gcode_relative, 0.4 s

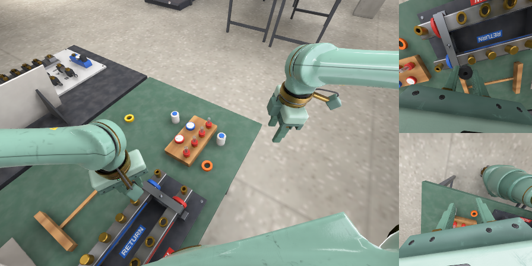R 371 -302 221, 1 0 -100, -97 26 -1, 48. L 325 119 153, 1 0 -100, -29 96 0, 30. Base. Camera 106 -17 630, 59 -14 -79, -23 -97 0

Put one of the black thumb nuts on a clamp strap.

T2 G91 G1 X-14.5 Y-55.2 Z-13.4 A0.1 B0.5 C11.5 S0.2
